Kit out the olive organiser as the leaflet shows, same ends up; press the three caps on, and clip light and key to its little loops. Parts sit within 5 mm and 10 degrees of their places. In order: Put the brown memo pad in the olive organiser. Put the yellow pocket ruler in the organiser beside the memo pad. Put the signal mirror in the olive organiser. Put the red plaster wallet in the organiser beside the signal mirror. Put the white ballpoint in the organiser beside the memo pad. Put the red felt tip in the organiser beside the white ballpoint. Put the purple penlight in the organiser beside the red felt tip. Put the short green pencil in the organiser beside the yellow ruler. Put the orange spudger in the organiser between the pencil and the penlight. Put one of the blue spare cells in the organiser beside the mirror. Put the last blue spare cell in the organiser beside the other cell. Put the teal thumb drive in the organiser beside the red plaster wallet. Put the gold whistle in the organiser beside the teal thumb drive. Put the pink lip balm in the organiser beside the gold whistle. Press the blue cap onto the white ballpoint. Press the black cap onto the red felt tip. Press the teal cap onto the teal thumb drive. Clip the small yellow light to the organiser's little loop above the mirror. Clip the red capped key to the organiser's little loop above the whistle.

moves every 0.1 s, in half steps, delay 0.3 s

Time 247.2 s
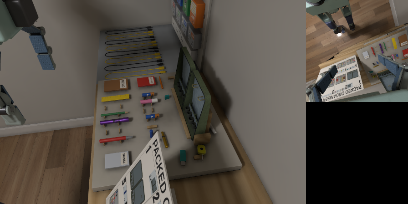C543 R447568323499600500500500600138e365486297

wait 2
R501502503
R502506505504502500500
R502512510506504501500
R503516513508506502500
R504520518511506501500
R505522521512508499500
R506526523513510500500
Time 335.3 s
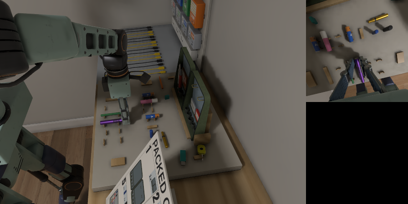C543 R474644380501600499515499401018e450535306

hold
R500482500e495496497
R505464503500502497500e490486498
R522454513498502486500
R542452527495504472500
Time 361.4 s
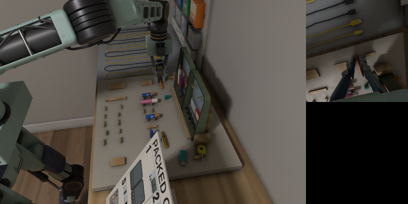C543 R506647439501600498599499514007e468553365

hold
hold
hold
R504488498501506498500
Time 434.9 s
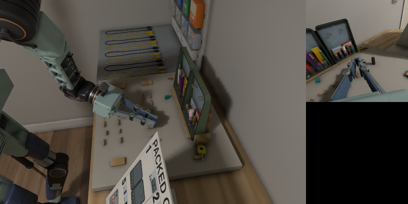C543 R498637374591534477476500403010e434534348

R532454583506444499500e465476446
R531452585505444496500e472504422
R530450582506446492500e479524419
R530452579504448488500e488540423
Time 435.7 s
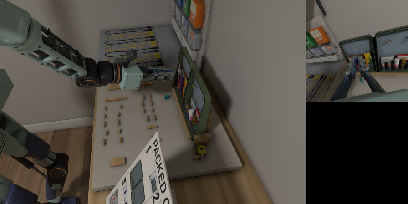C543 R512617410581533549551504414010e423530326

R512494511e504530483
Re502512494
R502500501
hold
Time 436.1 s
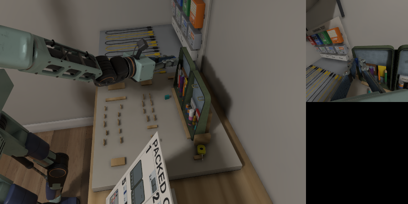C543 R516613418573528562565500424010e424540319

hold
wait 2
R508502506
R515502510
R518504513
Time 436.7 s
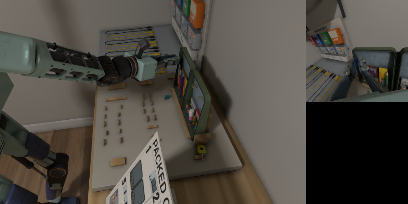C543 R517613418573528562565500424010e424540319

R516502511
R510504507
R503506502
R500508500
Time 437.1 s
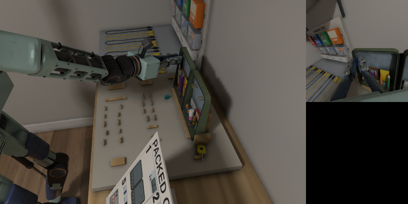C543 R520613421573528562565500424010e426542321

R500510500
R500512500501498498500
R500512500
R498506499
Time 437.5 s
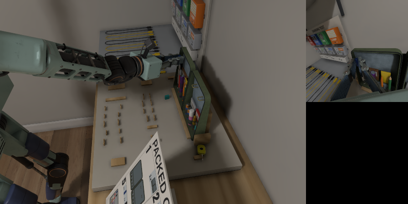C543 R521615421573528562565500424010e427543322

hold
hold
hold
R500512500
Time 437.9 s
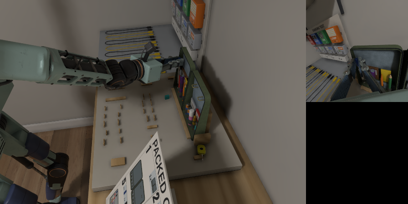C543 R521617421573527563566500425010e427546320

R498522499500500497500e509514504
R500524500e509516504
R500522500
R500520500
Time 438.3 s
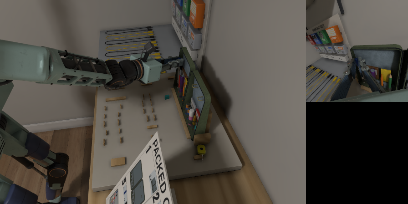C543 R520618421573527563566499425010e428547321

R500524500
R500524500
R500522500
R498512499
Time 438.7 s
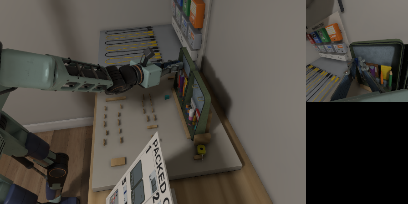C543 R520621421574524563566498424010e429550320

R498500499
R500492500
R502488501
R500488500
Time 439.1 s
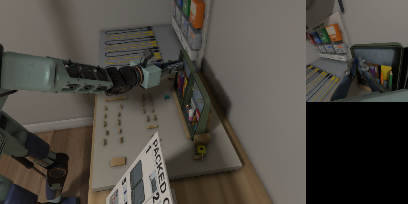C543 R520621421574524563565498424010e429550320

hold
hold
hold
R500506500503500500500
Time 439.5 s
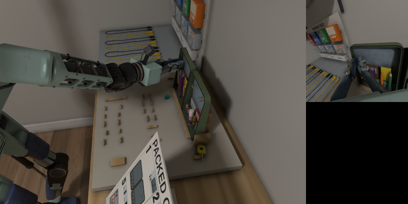C543 R520619421573526563566498425010e428547321

R499512502504500498510
R499510502501500498505
R498504503
hold
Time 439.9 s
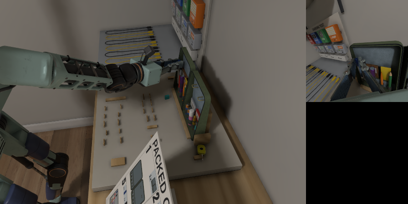C543 R520620421573525563565499424010e428548320

hold
hold
hold
hold
R486494488
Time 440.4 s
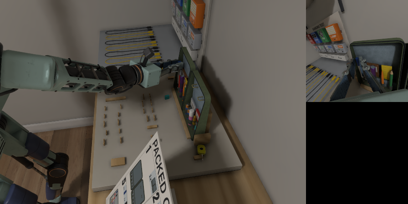C543 R520620421573525563566499424015e429550320

R471490475
R466492464500502500500
R469498457502506501500e472480473
R472508436499512504500e468474475
R473516417499516509504e462472471
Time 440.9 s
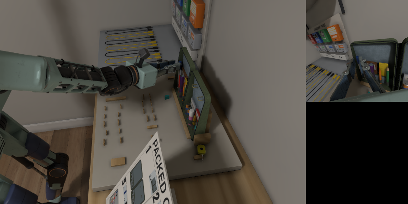C543 R516619418574525563565499424015e426548318

R474522408498520510500e461472472
R475526407498522510506e463472479
R475528407498524510500e468468487
R473528406496524512503e468468490
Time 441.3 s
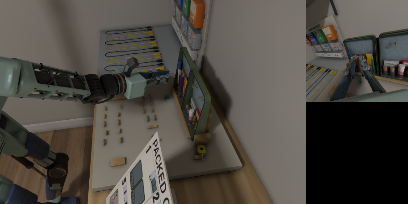C543 R510621403578529555557501418018e419543312

R473526406494526513500
R472526407494526513500
R471526409494526513500
R472524407494526513500
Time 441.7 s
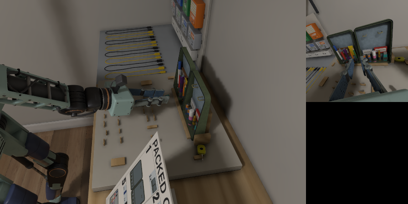C543 R504627382584537540542503409024e411537308

R475520414494524513500
R479518429493520510500e489472512
R488518455495514507500
R493518478498508503500
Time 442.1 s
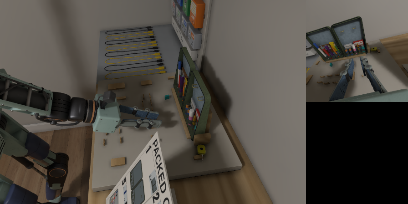C543 R497632362586546521523502403024e405530307

R498512489
R500506497
hold
hold
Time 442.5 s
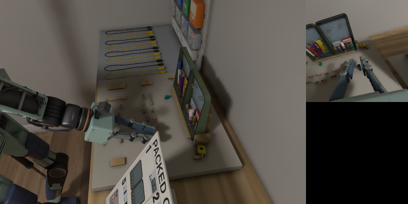C543 R495636353586550512514500401024e404528307

hold
R500514503
R500528503499500502500
R500534500
R500530500
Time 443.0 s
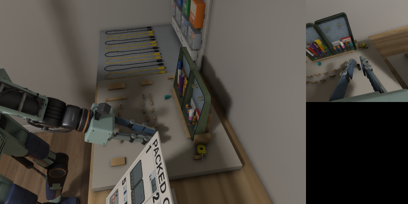C543 R495637353586550512514500401024e404528307

R499528502
R499526502
R500514500
hold
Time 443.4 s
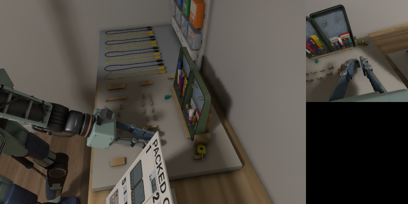C543 R495643353586550512514499401024e407534306

hold
R500500500500500500484
hold
hold
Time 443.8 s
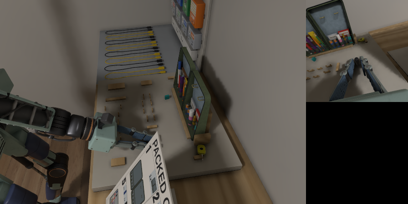C543 R495646353585551512514499401024e409538305

hold
hold
hold
hold
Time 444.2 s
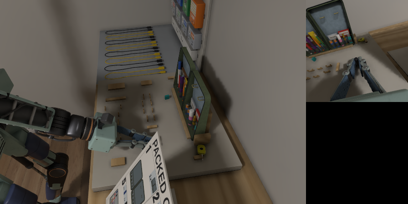C543 R495646353585550512514499401013e409538305

hold
R504482505
R507466517
R518458547
R527460573e534466556
R532460586e541466570
R532460593503502500500e540468575
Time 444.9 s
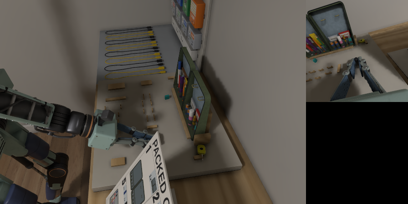C543 R495643355585551512514499401013e408534307

R531462592
R531460595500502500500
R528460593
R528460596500502500500
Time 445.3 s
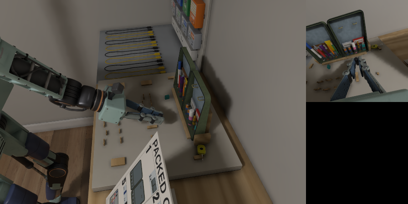C543 R502634372586550512514500401013e416527321

R527460594500502500500
R527460594500502500500
R524462588500502500500
R523468575
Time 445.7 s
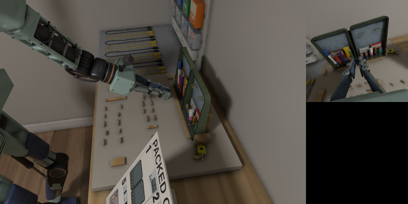C543 R508625393586551511512500401013e422522337

R518478554
R515488535500500500500
R510494517
R505498506
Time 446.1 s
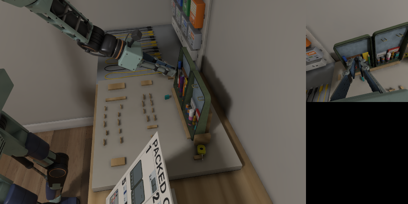C543 R515617413586551509511500401013e426519354

R502500501
hold
hold
hold
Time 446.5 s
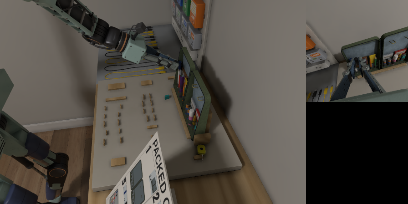C543 R516616417586551509510500401013e426519355

hold
R510500500
R519502501
R523504502498500499500
R520502502
R512502501
